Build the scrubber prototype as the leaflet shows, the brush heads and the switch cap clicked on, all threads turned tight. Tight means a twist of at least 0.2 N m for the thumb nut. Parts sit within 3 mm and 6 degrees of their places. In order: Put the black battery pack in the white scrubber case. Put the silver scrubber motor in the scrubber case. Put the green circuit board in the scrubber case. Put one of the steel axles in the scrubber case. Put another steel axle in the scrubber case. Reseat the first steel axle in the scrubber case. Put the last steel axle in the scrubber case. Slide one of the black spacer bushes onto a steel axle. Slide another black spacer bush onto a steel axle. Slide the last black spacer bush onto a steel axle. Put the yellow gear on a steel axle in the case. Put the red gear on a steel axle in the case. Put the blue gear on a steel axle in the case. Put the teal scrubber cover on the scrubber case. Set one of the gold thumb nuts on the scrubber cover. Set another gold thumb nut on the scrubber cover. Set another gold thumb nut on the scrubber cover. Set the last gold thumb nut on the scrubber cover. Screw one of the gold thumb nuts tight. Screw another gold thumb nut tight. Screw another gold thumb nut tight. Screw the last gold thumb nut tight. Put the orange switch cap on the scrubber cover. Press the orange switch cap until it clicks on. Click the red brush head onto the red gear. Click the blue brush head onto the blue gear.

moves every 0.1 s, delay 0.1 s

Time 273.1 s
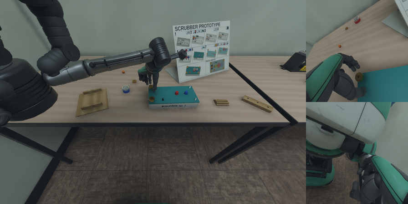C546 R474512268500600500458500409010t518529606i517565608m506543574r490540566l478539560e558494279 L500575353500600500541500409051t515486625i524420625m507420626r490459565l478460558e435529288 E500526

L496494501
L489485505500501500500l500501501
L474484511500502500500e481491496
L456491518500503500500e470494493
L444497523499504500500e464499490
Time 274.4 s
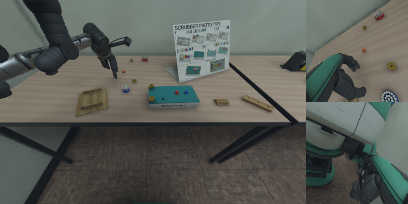C546 R474511268500600500458500409010t518529606i517565608m506543574r490540566l478539560e558493279 L449570375500600500529500404051t515486625i524420625m507420626r490459566l478461560e409528279 E500526

L491499503
L495499502500500500500
L498499501
hold
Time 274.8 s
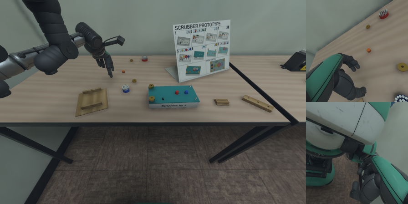C546 R474511268500600500458500409010t518529606i517565608m506543574r490540566l478539560e558493279 L444570377500600500527500404051t515486625i524420625m507420626r490459566l478461560e408528279 E500526

hold
B501502497
B506509490
B512519479
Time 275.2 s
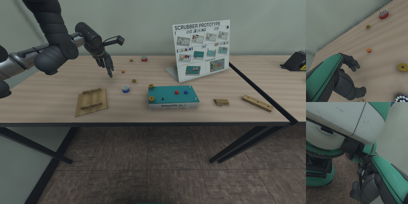C546 R474511268500600500458500409010t518529606i517565608m506543574r490540566l478539560e558493279 L444570377500600500527500404051t515486625i524420625m507420626r490459566l478461560e408528278 E500526

B519528468
B525536458
B530542451
B533546446
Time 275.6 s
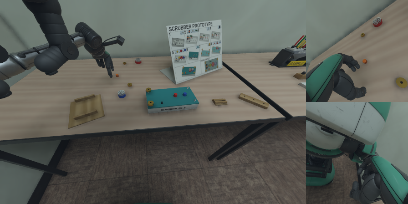C546 R474511268500600500458500409010t518529606i517565608m506543574r490540566l478539560e558493279 L444570377500600500527500404051t515486625i524420625m507420626r490459566l478461560e409528276 E500526

B535548443
B536549442
B534547444
B531543448
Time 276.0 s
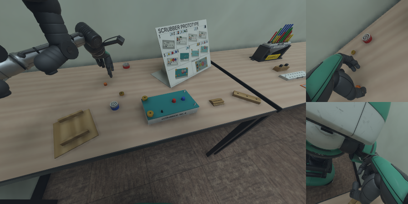C546 R474511268500600500458500409010t518529606i517565608m506543574r490540566l478539560e559493278 L444570377500600500527500404051t515486625i524420625m507420626r490459566l478461560e409528275 E500526

B527538455
B522531464
B515522474
B508512485
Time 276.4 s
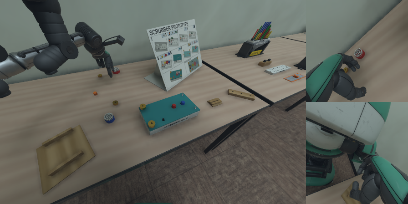C547 R474511268500600499458500409010t518529606i517565608m506543574r490540566l478539560e559493278 L444570377500600500527500404051t515486625i524420625m507420626r490459566l478461560e409528276 E500526

hold
hold
hold
hold
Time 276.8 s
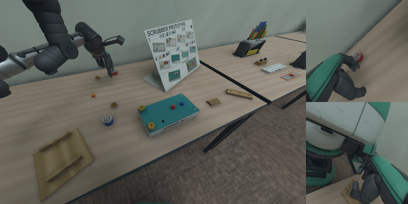C546 R474511268500600500458500409010t518529606i517565608m506543574r490540566l478539560e557493279 L444570377500600500527500404051t515486625i524420625m507420626r490459566l478461560e408528279 E500526

hold
L485500506500501500500
L468499512500502500500
L452500518500503500500
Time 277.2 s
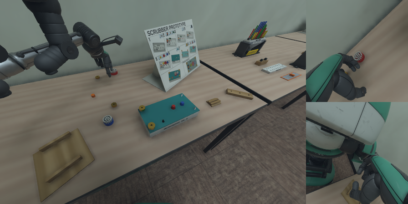C546 R474511268500600500458500409010t518529606i517565608m506543574r490540566l478539560e558493279 L439570379500600500527500404051t515486625i524420625m507420626r490459566l478461560e408528278 E500526

L445503522500504500500
L449513520501504500500
L460523516501503500500
L476525509
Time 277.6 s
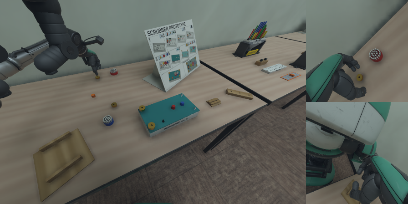C546 R474511268500600500458500409010t518529606i517565608m506543574r490540566l478539560e558493279 L419574387500600499521499402051t515486625i524420625m507420626r490459566l478461560e409530279 E500526

L490521504
L498514501
L500508500
L501503500
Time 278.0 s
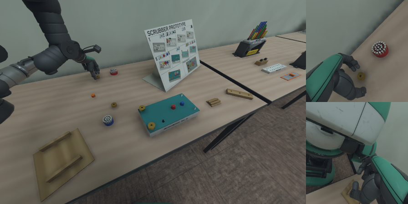C546 R474511268500600500458500409010t518529606i517565608m506543574r490540566l478539560e558493279 L414582389500600500521500402051t515486625i524420625m507420626r490459566l478461560e411534280 E500526

L501502500
hold
hold
hold
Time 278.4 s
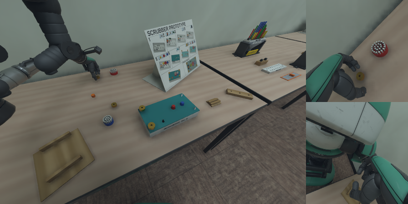C546 R474511268500600500458500409010t518529606i517565608m506543574r490540566l478539560e558493279 L414583389500600500521500402051t515486625i524420625m507420626r490459566l478461560e411535280 E500526

hold
L499498502500507500500
L498498504500514500500
L498499504501514500500
L498499503501510500500
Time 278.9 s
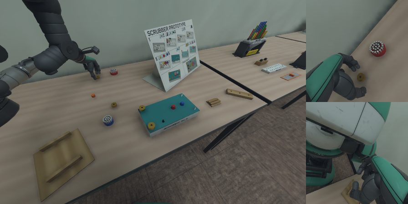C546 R474511268500600500458500409010t518529606i517565608m506543574r490540566l478539560e558493279 L414582390500600500508500400051t515486625i524420625m507420626r490459566l478461560e413535281 E500526

L499498502500506500500
L500498501500504500500
L500499501
hold
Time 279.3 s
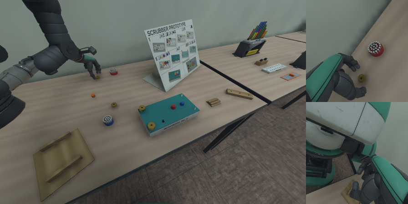C546 R474511268500600500458500409010t518529606i517565608m506543574r490540566l478539560e558493279 L414582391500600500500500400051t515486625i524420625m507420626r490459566l478461560e415535282 E500526

hold
hold
L500504499t500495500i500505500m500506500
L500508499
L500510499t500495500i500505500m500506500
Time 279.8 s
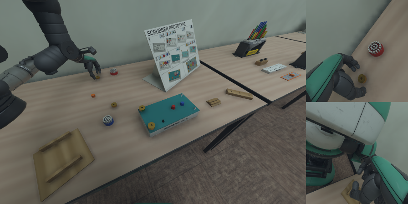C546 R474511268500600500458500409010t518529606i517565608m506543574r490540566l478539560e558493279 L413583391500600500500500400049t515485625i524421625m507421626r490459566l478461560e416535282 E500526

L500508500t500496500i500505500m500504500
L500506500t500497499i500502499m500502499
Lt500493499i499504500m500504499r500500498l501499498
Lt500499500i500501500m500501500r500500501l501500500
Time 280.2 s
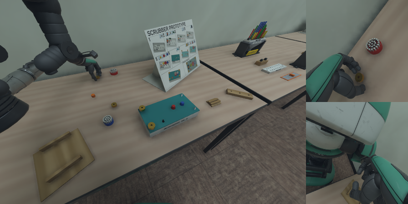C546 R474511268500600500458500409010t518529606i517565608m506543574r490540566l478539560e558493279 L413586391500600500500500400037t515480624i524427625m507428625r490459566l478461560e416537282 E500526

Lt500496500i500502500m500502500r500501500l500500499
Lt500492498i500505499m499503499r500500497l500500498
Lt500493499i500504500m500502499r500500497
Lt500500501i500501501m500502501r500500502l500500502
